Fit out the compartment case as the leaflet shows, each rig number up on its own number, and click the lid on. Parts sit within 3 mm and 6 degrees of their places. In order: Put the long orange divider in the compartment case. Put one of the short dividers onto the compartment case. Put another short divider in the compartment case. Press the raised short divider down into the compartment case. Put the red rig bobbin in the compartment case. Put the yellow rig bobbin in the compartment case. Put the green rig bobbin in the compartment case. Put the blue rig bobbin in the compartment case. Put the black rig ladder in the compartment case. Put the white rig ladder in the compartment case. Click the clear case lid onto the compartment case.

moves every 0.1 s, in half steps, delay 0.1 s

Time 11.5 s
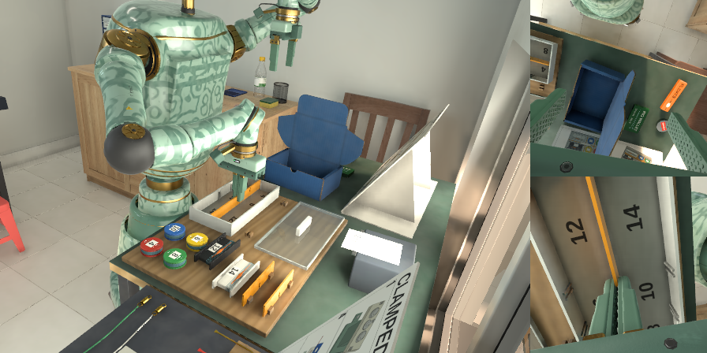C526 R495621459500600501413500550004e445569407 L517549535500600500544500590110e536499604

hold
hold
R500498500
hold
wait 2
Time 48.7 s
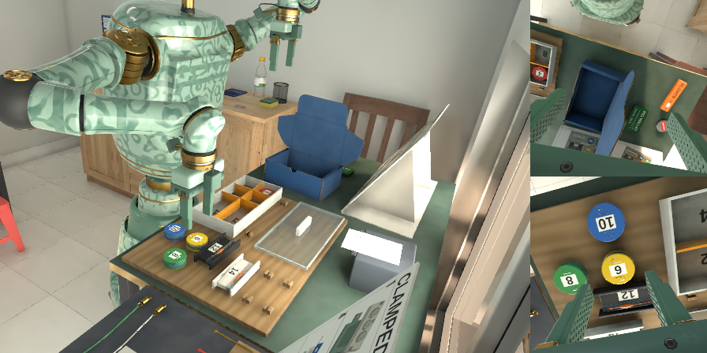C526 R475611415500600500550500586058e405548399 L517549535500600500544500590110e536499604

R500544498
R500546500
R500536502
R500524500
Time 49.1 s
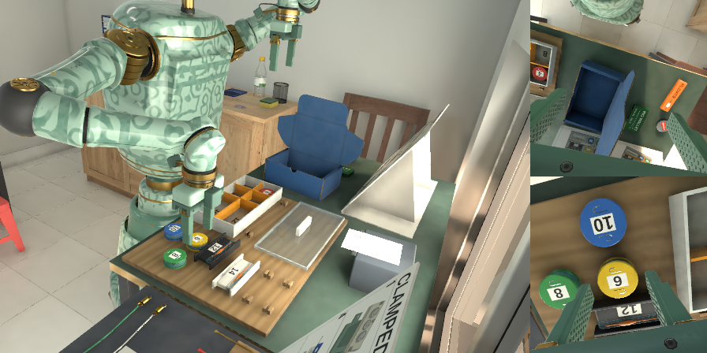C526 R475621415500600501549500587058e407551400 L517549535500600500544500590110e536499604

hold
R500502500498500500460
R498498500498500500460
R498498500500500500460
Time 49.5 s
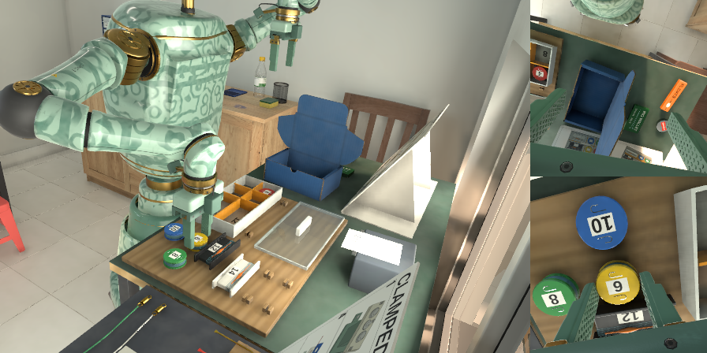C526 R475622415500600500549500587045e407552400 L517549535500600500544500590110e536499604

R500498500500500500490
R500500500500500500490
R500500500500500500490
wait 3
R498476502
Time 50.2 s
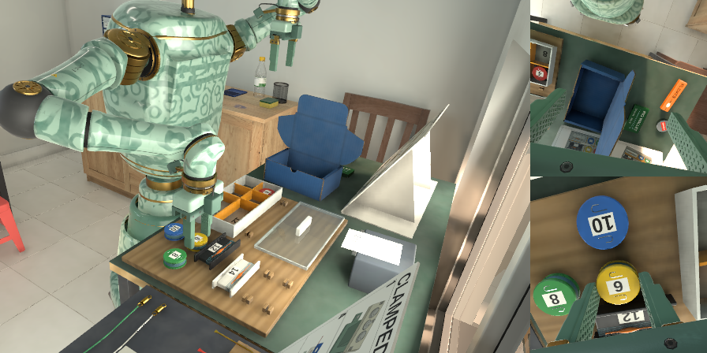C526 R475622415500600500550500587045e407552400 L517549535500600500544500590110e536499604

R501454506
R517444526
R534448551
R550468571
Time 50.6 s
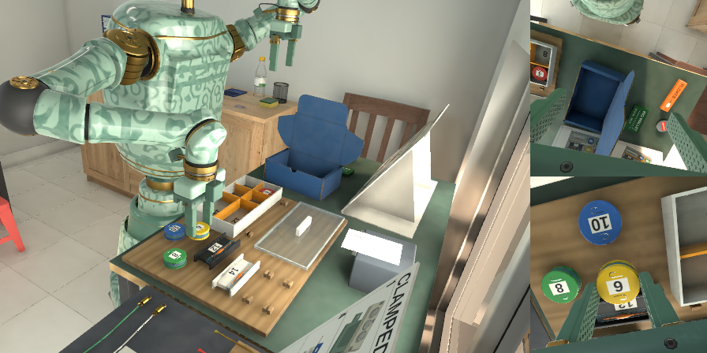C526 R478613419500600500550500587045e411551399 L517549535500600500544500590110e536499604

R556488583
R558496588
R558498588
R558500588
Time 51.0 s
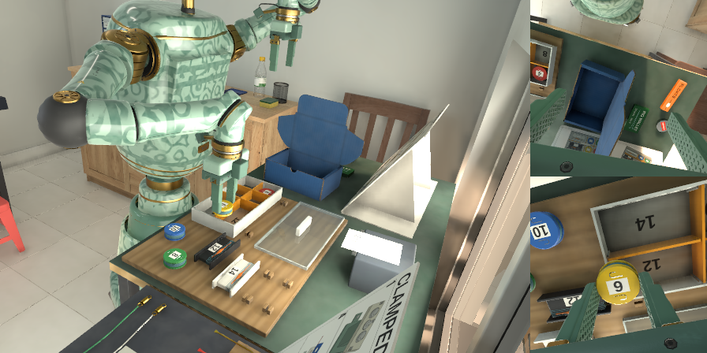C526 R491610437499600500550501587045e432556400 L517549535500600501544499590110e536499604

R558500586
R551498577
R543498564500502500500
R531498546
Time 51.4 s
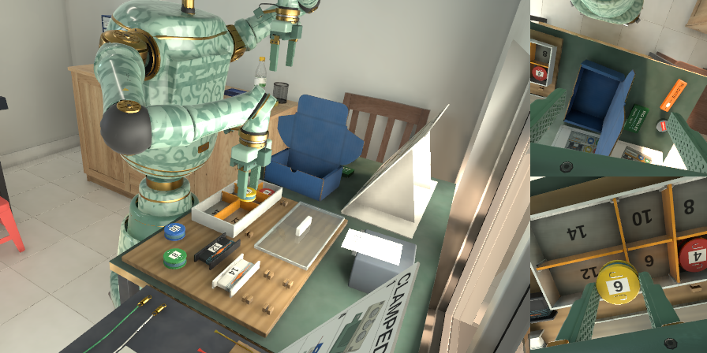C526 R503610455499600500550501587045e452557407 L517549535500600501544499590110e536499604

R518500530
R508498515
hold
hold
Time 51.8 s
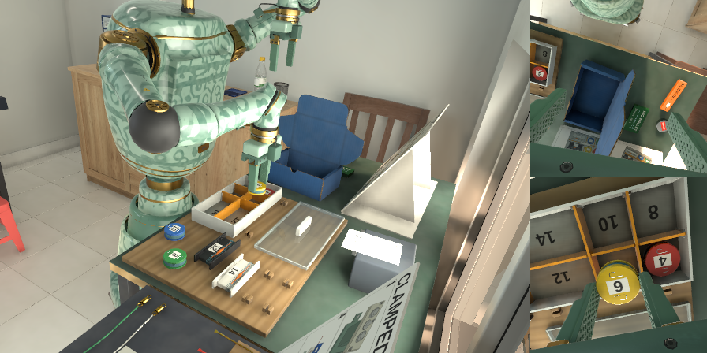C526 R507610460499600500551501586045e457557409 L517549535500600500544500590110e536499604

hold
hold
R500518500
R500534500
R500536500
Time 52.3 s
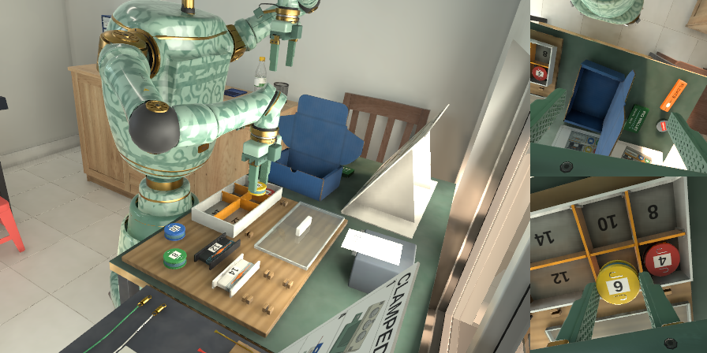C526 R507613460499600500550501586045e456560409 L517549535500600500544500590110e536499604

R500528500500500498510
R498516500
hold
hold
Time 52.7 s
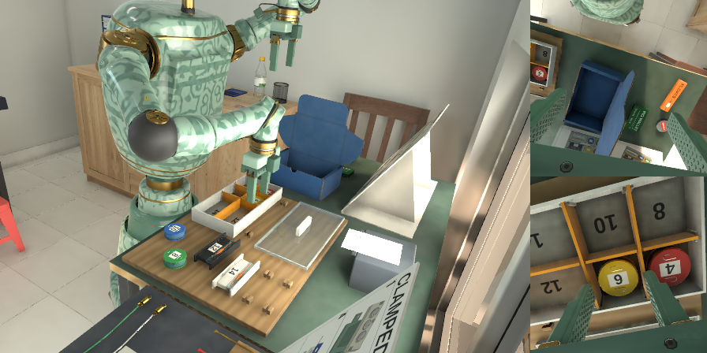C526 R507618460500600500550500586055e455563410 L517549535500600500544500590110e536499604

R500500502
hold
hold
R495478493
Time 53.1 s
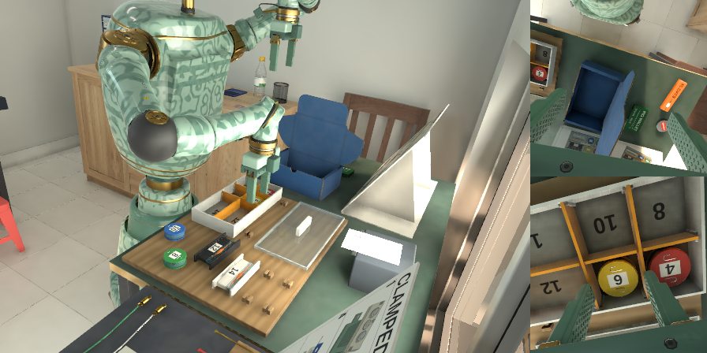C526 R507618460500600500550500586055e455563410 L517549535500600500544500590110e536499604

R488460482
R471462454
R452474428
R444486413500498500500e404488464
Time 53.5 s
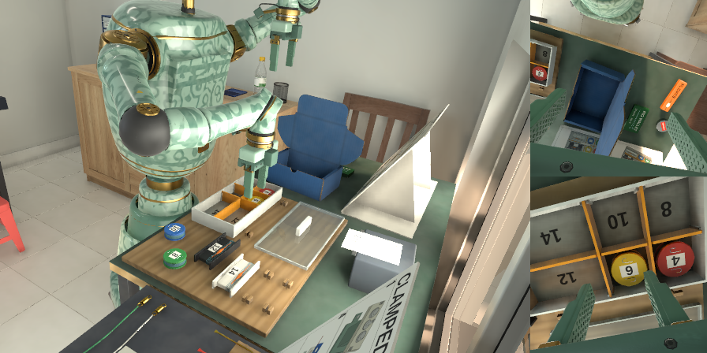C526 R502611453500600500550500586055e446557404 L517549535500600500544500590110e536499604

R441496410e399492471
R441500410
R443500410500500502503
R443500410
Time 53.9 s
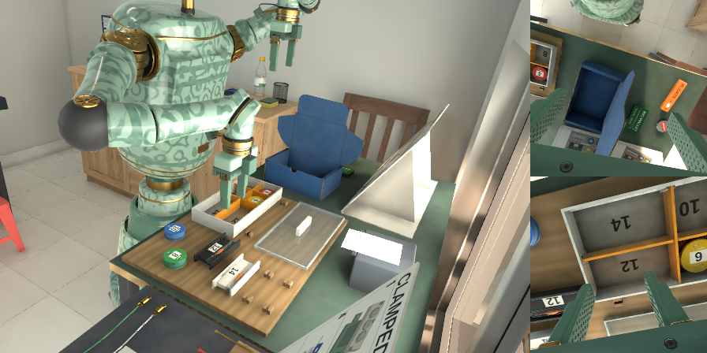C526 R489610433500600500549500587055e423554399 L517549535500600500544500590110e536500604

R441500410500500500500
R443498410
R442500412
R448500419
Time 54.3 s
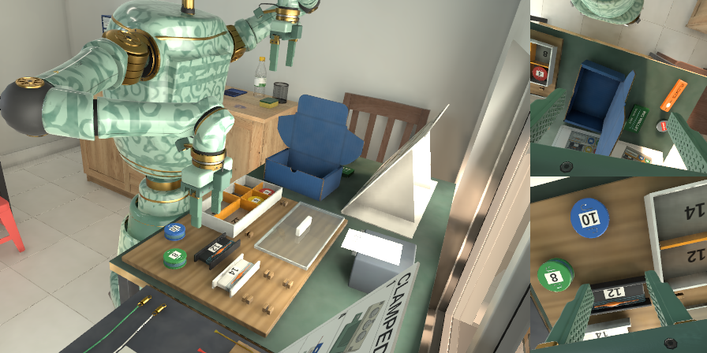C526 R476610413500600501549499587058e404548400 L517549535500600500544500590110e536500604

R456500432
R470500452
R482498470
R492498485500498500500
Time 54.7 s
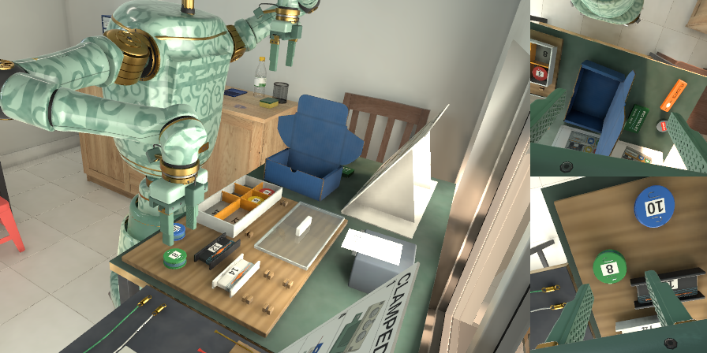C526 R468610400500600500549500587058e396544401 L517549535500600500544500590110e536500604

hold
hold
hold
R498516504498502500500
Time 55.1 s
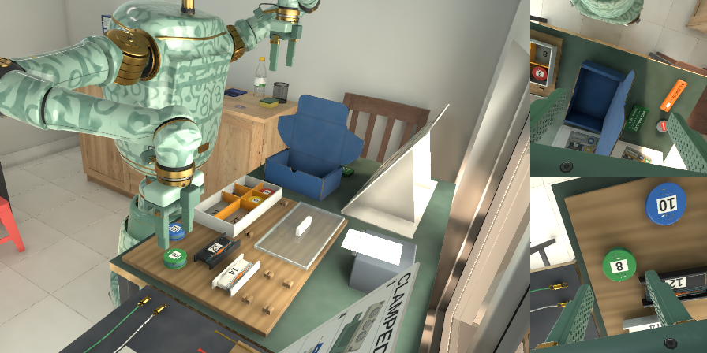C526 R467610399500600501549500587058e396544402 L517549535500600500544500590110e536500604

R497534506
R497542506
R498544504
R498536502
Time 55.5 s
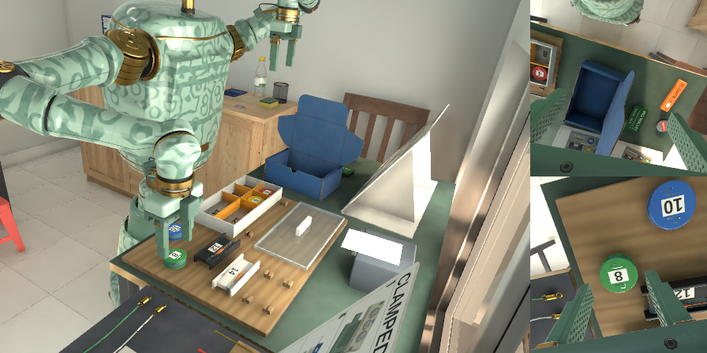C526 R466619400500600500549500587058e397546401 L517549535500600500544500590110e536499604

R500524502
R500512502
R500502500500500500460
R498498500500500500460
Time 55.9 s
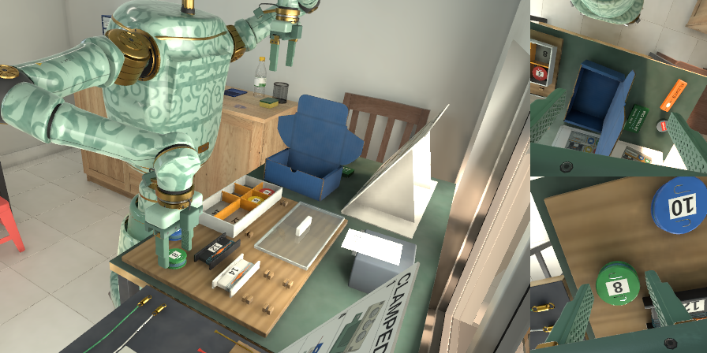C526 R467622400500600500549500587047e397547401 L517549535500600500544500590110e536499604

R498498500500500500460
R500500500500500500490
R500500500500500500490
R500498500500500500490
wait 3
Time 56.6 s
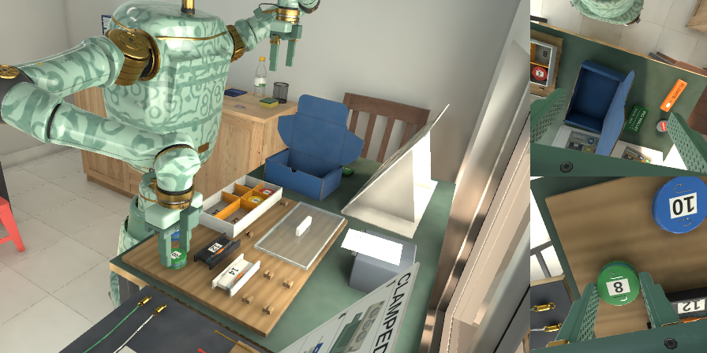C526 R467622399500600500549500587045e397547401 L517549535500600500544500590110e536500604

R498478500
R501456504
R511444528
R521446557
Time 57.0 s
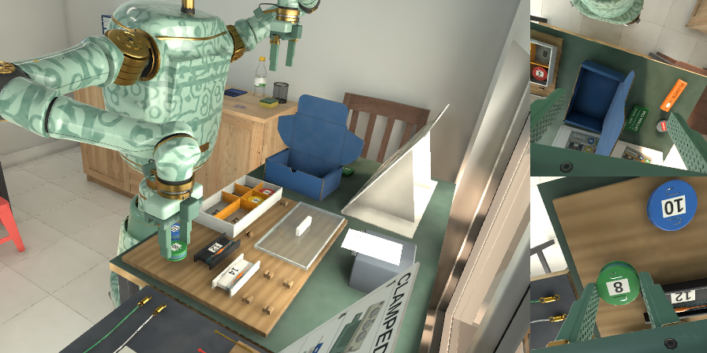C526 R467615402500600500549500587045e397545401 L517549535500600500544500590110e536499604

R533466579
R537488591
R539498595
R539500595
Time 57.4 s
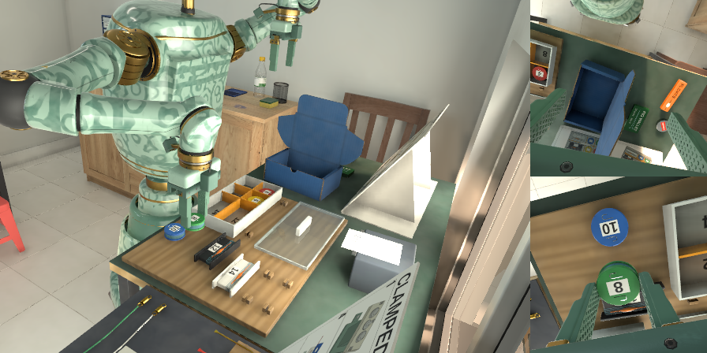C526 R475610421500600500549500587045e407550399 L517549535500600501544499590110e536499604

R541498596e583526496
R539498595e589520501
R539498595
R539500595
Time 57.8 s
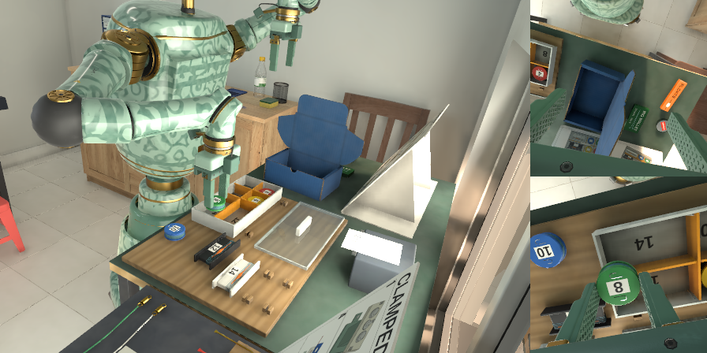C526 R485610442500600500549500587045e427555399 L517549535500600501544499590110e536499604

R539500595500502500500
R539498595
R539498595
R537500593
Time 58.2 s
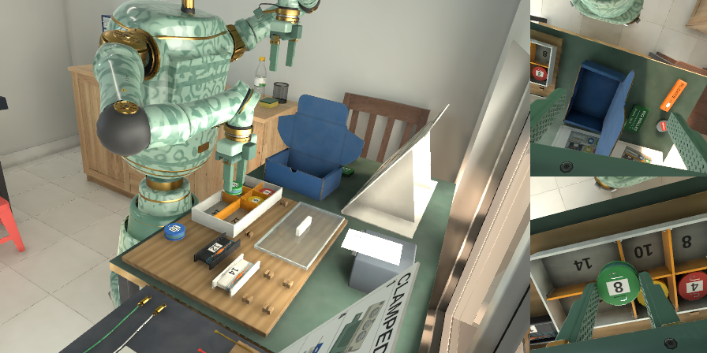C526 R494610463499600499550501586045e451558406 L517549535500600501544499590110e536499604

R534500583
R528498570e567508543
R520498551e544510534
R512498532
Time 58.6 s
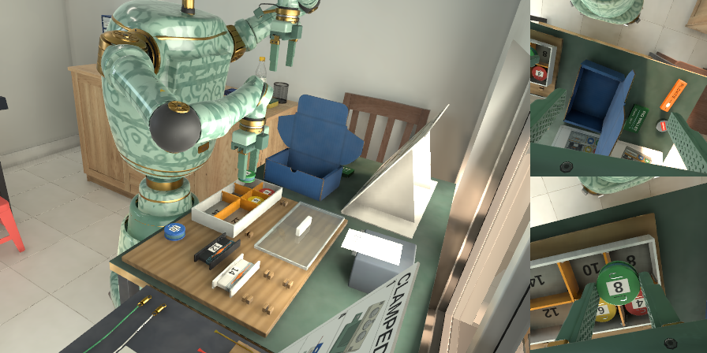C526 R500610479499600500550501586045e466559415 L517549535500600501544500590110e536499604

R504498515
R501500504
R500500500
hold
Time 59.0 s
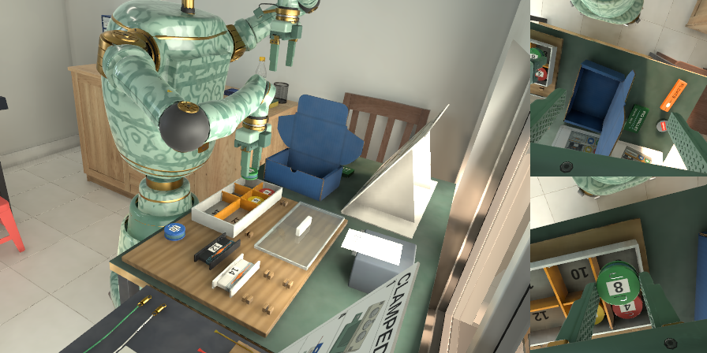C526 R501610480500600500550500586045e468559417 L517549535500600500544500590110e536499604

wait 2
R500516500
R500532502
R498532502
R498524500500500498510
